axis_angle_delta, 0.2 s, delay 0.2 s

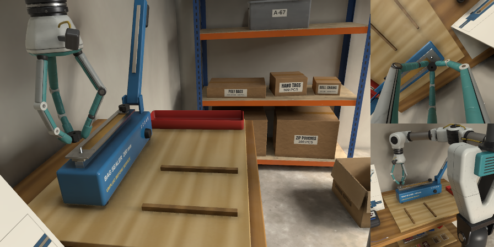R 647 99 146, 0 0 -100, 94 35 0, 21, tips 0 -17 199, 13 8 199, -15 9 199. Base. Camera 351 551 349, 18 -91 -36, -98 -17 -6

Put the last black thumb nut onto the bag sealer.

position: -1.1 0.9 -0.1; rotation: -0.07 0.01 1.00 1.8; gripper: 0.6; thumb: 0.0 1.2 -0.4; index: -1.6 -0.9 -0.6; middle: 1.6 -1.1 -0.7
base: 0.0 0.0 0.0
